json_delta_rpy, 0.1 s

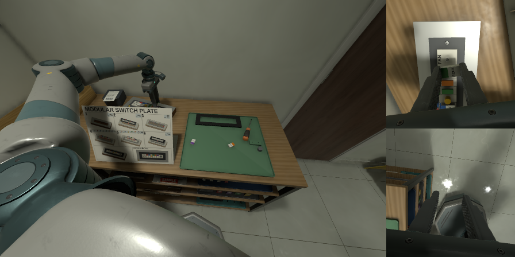R 405 -497 241, 0 1 -100, -94 -35 -1, 44. L 614 551 120, -1 -1 -100, -97 -26 1, 35. Base. Head 27 50. Camera 123 35 667, 57 29 -77, 45 -89 0

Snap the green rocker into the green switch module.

{"right": {"position": {"x": 0.1, "y": 0.3, "z": 0.1}}, "left": {"position": {"x": -0.2, "y": 11.4, "z": -5.7}, "rotation": {"roll": 0.0, "pitch": 0.2, "yaw": -1.2}, "grip": 0.00}}
